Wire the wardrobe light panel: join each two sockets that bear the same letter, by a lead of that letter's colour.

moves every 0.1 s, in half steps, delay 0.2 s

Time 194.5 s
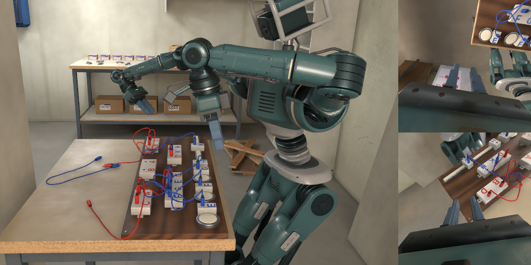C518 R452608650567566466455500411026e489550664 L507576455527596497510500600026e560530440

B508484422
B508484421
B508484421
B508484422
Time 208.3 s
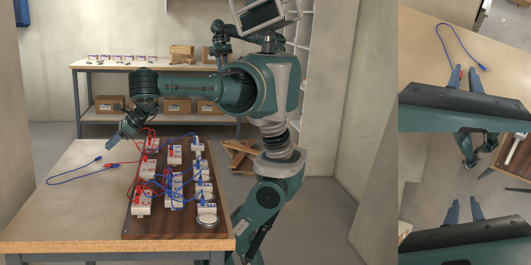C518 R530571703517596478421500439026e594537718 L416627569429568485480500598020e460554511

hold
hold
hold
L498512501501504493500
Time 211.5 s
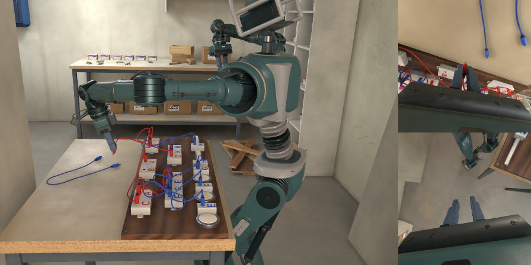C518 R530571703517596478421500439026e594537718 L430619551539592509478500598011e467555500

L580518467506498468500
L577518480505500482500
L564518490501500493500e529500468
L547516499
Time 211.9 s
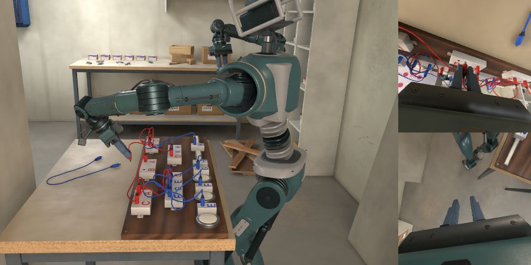C518 R530571703517596478421500439026e594537718 L446623544560579514477500597011e471559493

L530514501
L515510499
hold
L500500500
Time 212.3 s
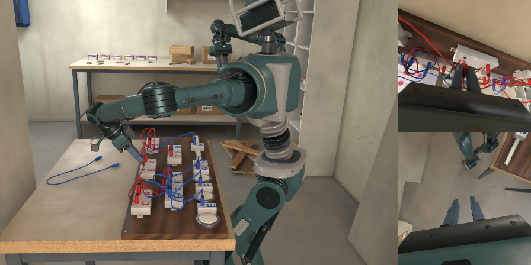C518 R530571703517596478421500439026e594537718 L454626544561578514477500597011e475559490

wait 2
L499502498
L498506496
L498510496
L499510498
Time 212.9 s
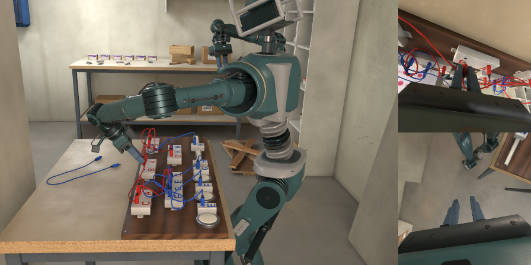C518 R530571703517596478421500439026e594537718 L454626543561578514477500597011e475559490

L500510500
L498512501
L498512501
L497512499
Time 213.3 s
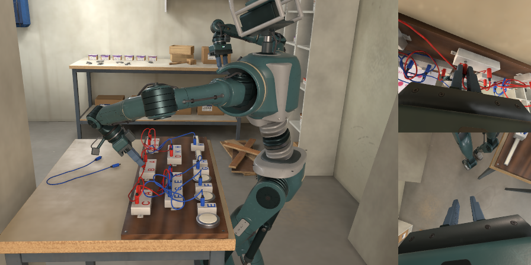C518 R530571703517596478421500439026e594537718 L454628543561578514477500597011e474559490

L497514499
L497518499
L497522499
L499526498
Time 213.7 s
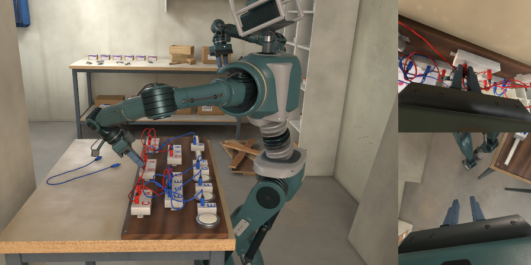C518 R531571704516596478421500439026e594537718 L454629543562577514477500597011e473560491

hold
hold
L499524498
L499526498
L499530498
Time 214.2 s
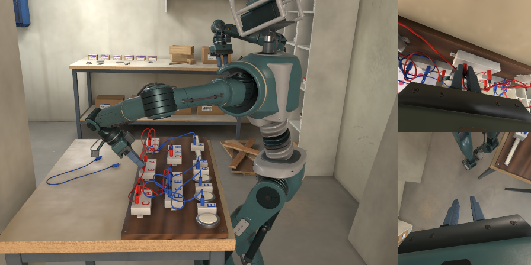C518 R531571704516596478421500439026e594537718 L454629543562577514478500597011e473560491

L499532498
L500532500
hold
hold
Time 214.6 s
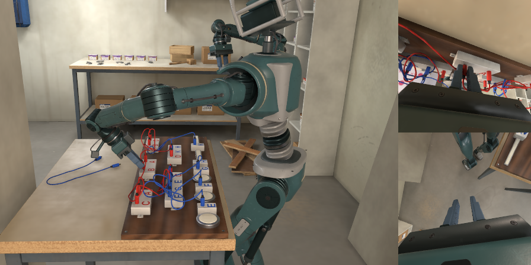C518 R531571704516596478421500439026e594537718 L453630543562577514478500597012e473560492

hold
L500514500499500503500
L500504500500500500510
L501500502502500499508
hold
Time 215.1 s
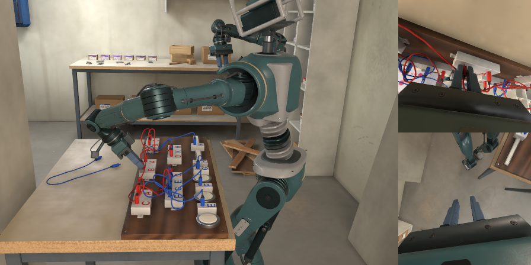C518 R531571704517596478421500439026e594537718 L453630543562577514478501598011e473560492

hold
hold
L497496499
L498492501500500500481
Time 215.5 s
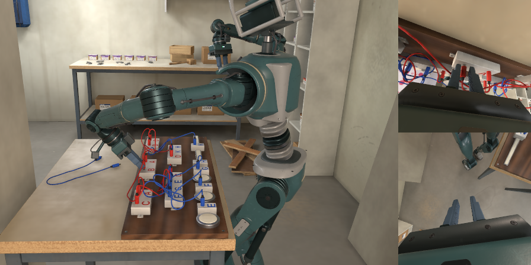C518 R530571704517596478421500439026e594537718 L454630544563577514478500598019e473560491

L500494500
hold
hold
L500500500500500500500
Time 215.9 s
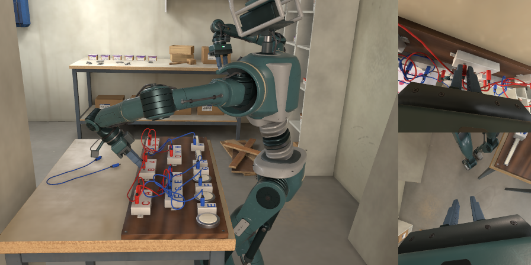C518 R530571703517596478421500439026e594537718 L453629544562577514478500597011e473560491

L500506500
L500514500
L500522500
L500528500
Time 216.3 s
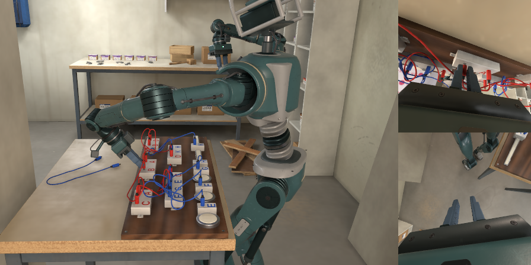C518 R531571703517596478421500439026e594537718 L453629543563576514478500598011e473560492

hold
hold
hold
L500520500
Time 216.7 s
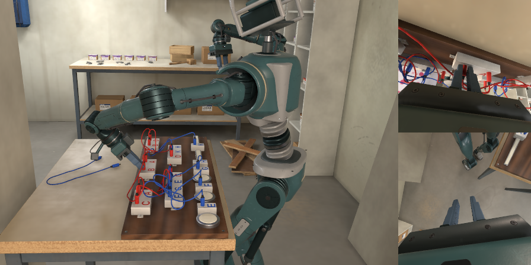C518 R531571703517596478421500439026e594537718 L453631543564576514478500598011e472561492

L501524502
L501526502
L498530501
L498530501
hold
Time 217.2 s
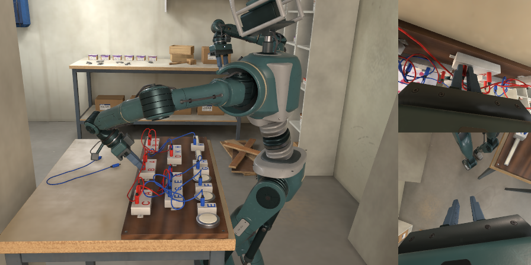C518 R531571703516596478421500439026e594537718 L454631543564575514478500598012e472561493

hold
hold
L498526501
L498530501
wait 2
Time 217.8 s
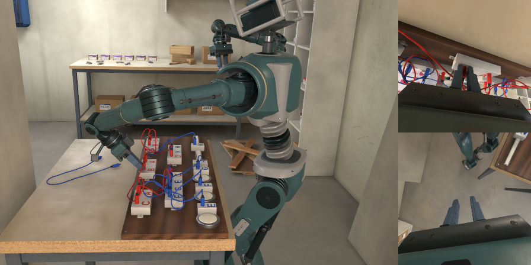C518 R531571704516596478421500439026e594537718 L454632543564575514478500598011e472561493

hold
L498516501499500503500
L499504503500500500515
L499502503
hold
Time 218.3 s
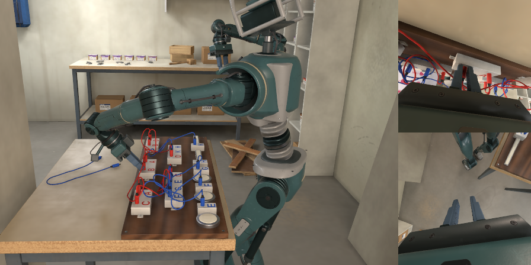C518 R531571703517596478421500439026e594537718 L454632543565575514478500598011e472561493

hold
L498500501
L485494496
L468486494501502502500
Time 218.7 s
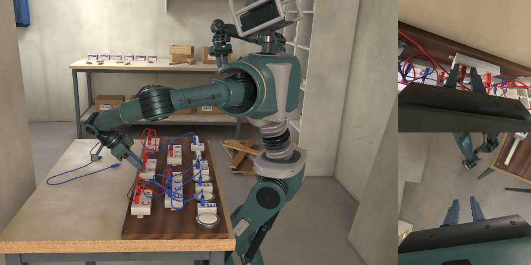C518 R530571704517596478421500439026e594537718 L453632544565575514478500598026e472561493

L455474495500508504500
L453462499497516508500
L462460503497528517500
L472464507498538523500e490472516
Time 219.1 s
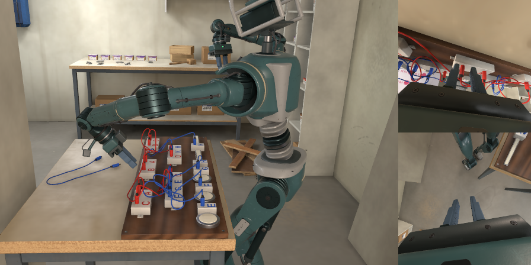C518 R530571703517596478421500439026e594537718 L443625543562578508487500599026e468559497

L480470510499542525500
L484472512502544526500
L488472512503542525500
L489472514505542524500
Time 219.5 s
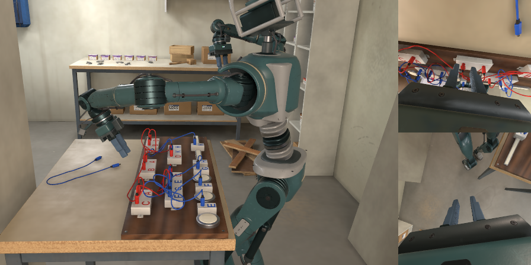C518 R530571704517596478421500439026e594537718 L439619545548588492516500599026e467554499

L488474517509542522500
L488476517511542522500
L489476519512542523500
L488478521513542522500
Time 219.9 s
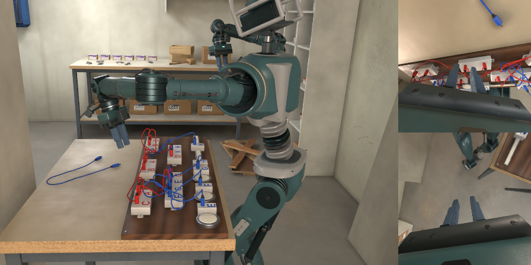C518 R530571704517596478421500439026e594537718 L437612549527595486547500588026e468552498

L486480522516542519500
L485484523517542516500
L486486525518542518500
L486488527520542517500e513498485
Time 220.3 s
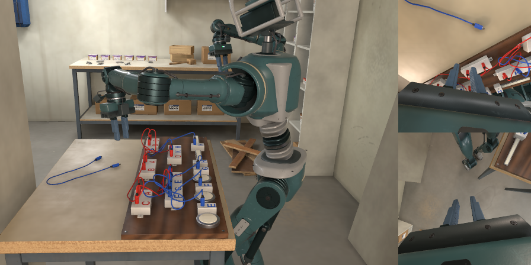C518 R530571703517596478421500439026e594537718 L434608553508599492573500568026e470551495

L484492526522542514500e513500485
L484496526521544512500e511506486
L486500525522542509500e508510489
L486500525524542508500e508512489
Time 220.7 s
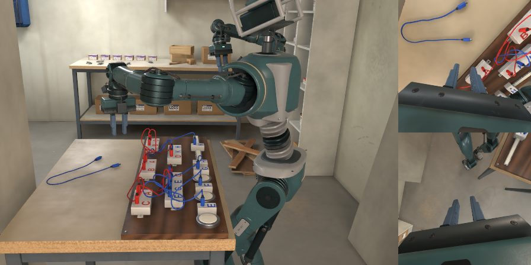C518 R530571703517596478421500439026e594537718 L430606560496599509593500537026e473552492

L485502523525542505500e505510493
L485506523524542504500e503506496
L486510522526544503500
L486512522525544501500
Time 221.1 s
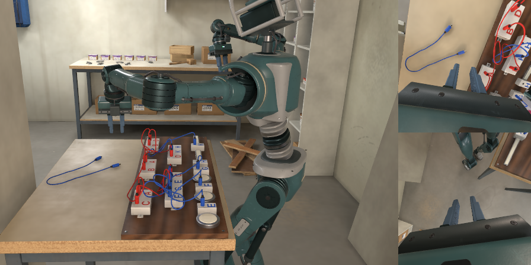C518 R530571703517596478421500439026e594537718 L427607565498596526600499509026e474553491

L488516517524542499500
L492520515525542497500
L494526510526544494500
L495528507525544492500
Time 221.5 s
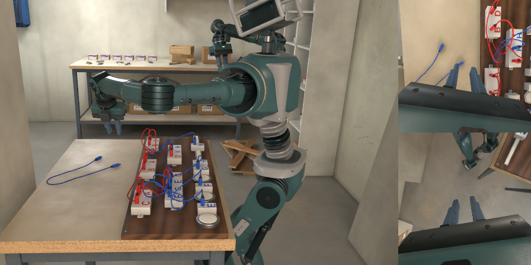C518 R530571703517596478421500439026e594537718 L425610569511589543597500476026e472556492

L496528506522542491500
L497530504522544489500
L500534500521544488500
L500536500520542486500
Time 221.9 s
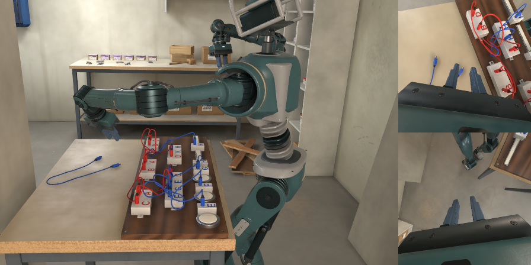C518 R530571703517596478421500439026e594537718 L424617570534579552584500446026e466561500

L500542500514534488500
L498546501509524491500
L498542501504512496500
L500534500
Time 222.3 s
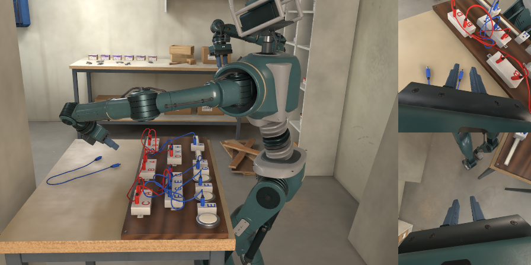C518 R530571703517596478421500439026e594537718 L424625570554568549567500426026e460569513

L502518499
hold
hold
L497500499
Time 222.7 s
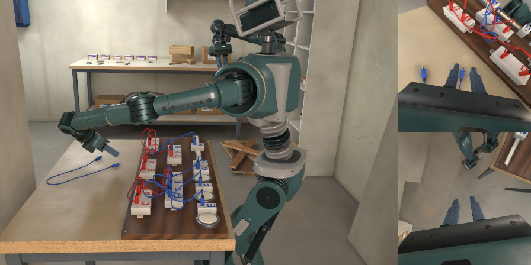C518 R530571703517596478421500439026e594537718 L424630570555568549566500425026e459571514

hold
L500500500
L500502500
L500514500
L499528503
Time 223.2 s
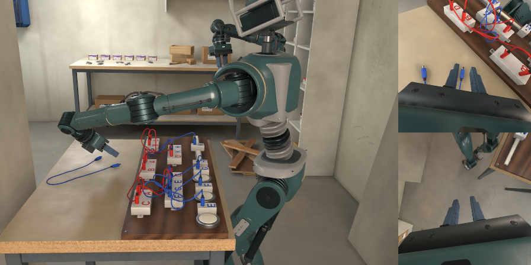C518 R530571703517596478421500439026e594537718 L424630570555568549566500425026e459571515

L499534503
L500534500
L500532500e497512513
L500528500e495508513
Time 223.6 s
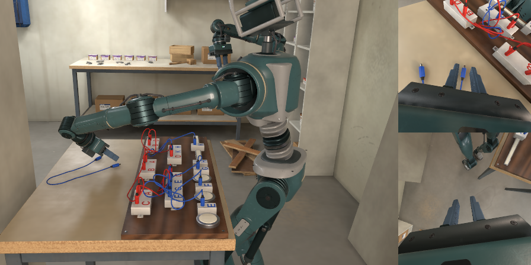C518 R530571703517596478421500439026e594537718 L424636570555568549566500425026e459574517

L500520500
L500514500500500500481
L500508500
hold
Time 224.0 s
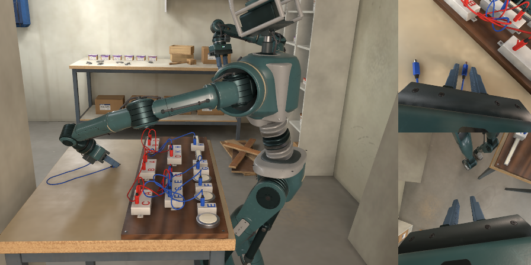C518 R530571703517596478421500439026e594537718 L424641570555568549566500425026e459576519

hold
hold
hold
L499500503
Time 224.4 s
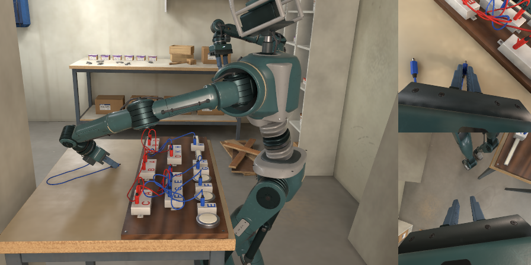C518 R530571703517596478421500439026e594537718 L424642570555568548566500425011e459576519

L499486503
L499466503
L502446499497498504500
L504434500492494506500
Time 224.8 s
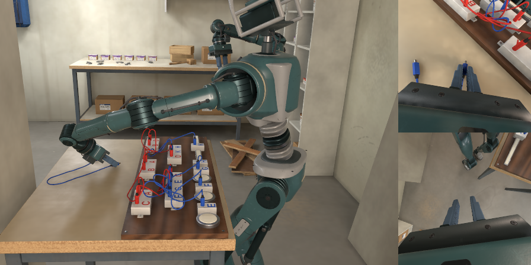C518 R530571704517596478421500439026e594537718 L423638570555568549566500425011e459574518

L509422500485490514500
L518414500477488525500
L531416500471486528500
L545424500469484528500
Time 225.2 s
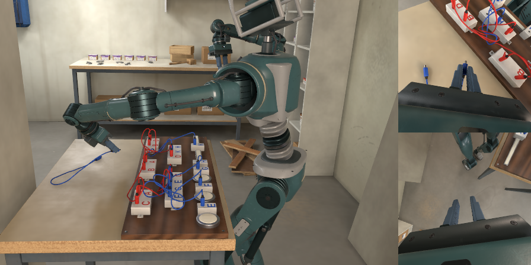C518 R530571703517596478421500439026e594537718 L426622570543579543571500430011e463563505

L562442498467484528500e535456454
L577458498466484526500
L588472497463484525500
L592484497463484525500
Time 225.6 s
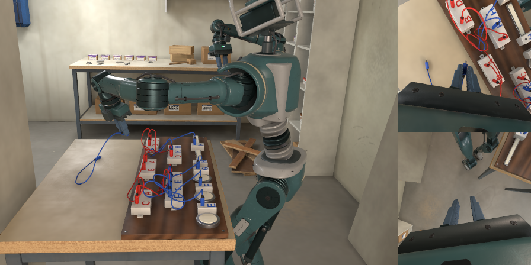C518 R530571703517596478421500439026e594537718 L438608570518595525579501439011e471553495

L592492497462486523500
L592498497461486521500
L591502495461484520500e468464554
L591504495461484520500e460454573
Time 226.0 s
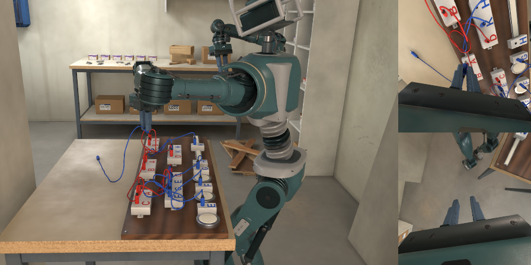C518 R530571703517596478421500439026e594537718 L459606569498600497586500448011e470549496

L595506493461490520500
L597510492458494519500
L594516491458496519500
L590522493460498518500e472480683
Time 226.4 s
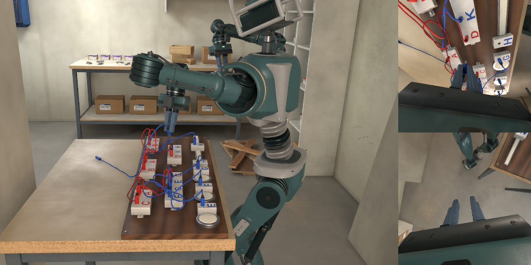C518 R530571703517596478421500439026e594537718 L479607568483593467589500455011e460539519

L583538492463500516500e496484696
L572552493469498513500e514514683
L547558497480498510500
L522556500491498504500
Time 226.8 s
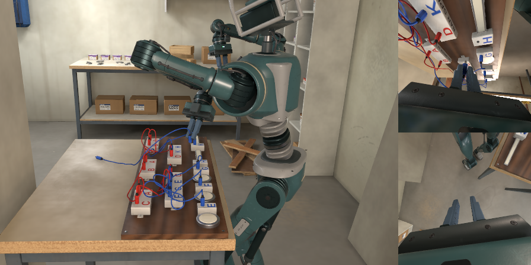C518 R530571704517596478421500439026e594537718 L497615566471576442589500455011e459538560

L509546500
L504534500
L501518502
hold
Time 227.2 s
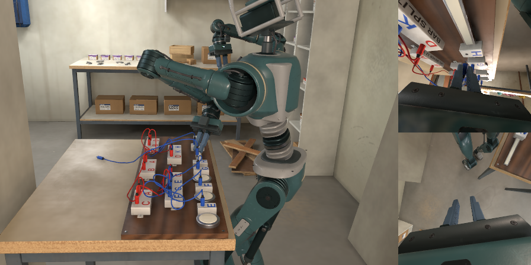C518 R530571703517596478421500439026e594537718 L500625566470573439590500456011e459547570

hold
hold
L499500498
L497504499
L498508501
